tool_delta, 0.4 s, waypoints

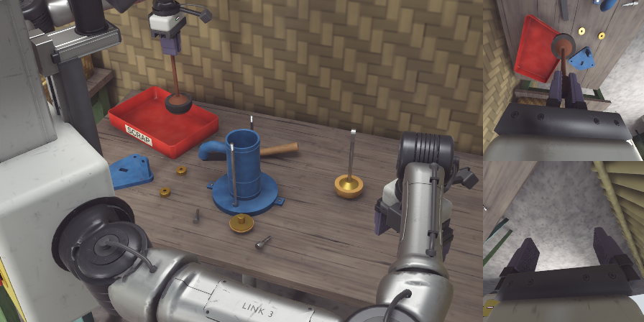R 243 726 700, 0 100 0, 61 0 -80, 94. L -210 736 1420, 1 100 0, -37 0 -93, 10. Base. Camera 1083, -3 62 79, 100 4 0

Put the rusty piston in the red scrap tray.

R501500500 L378444552500500500490 B500500500
